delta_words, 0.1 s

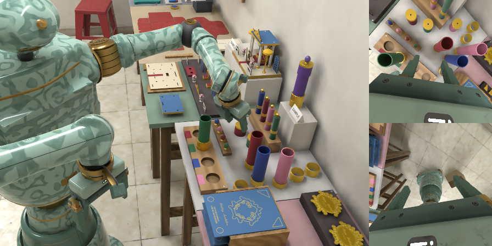R -157 657 528, 0 100 0, -62 0 -78, 110. L 198 739 955, 30 92 25, 65 0 -76, 55. Base. Camera 941, 2 61 79, 100 -4 0

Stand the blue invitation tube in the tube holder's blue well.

R right 0 L right 42 down 2 near 34 tipnear 3 tipleft 2 B500500500
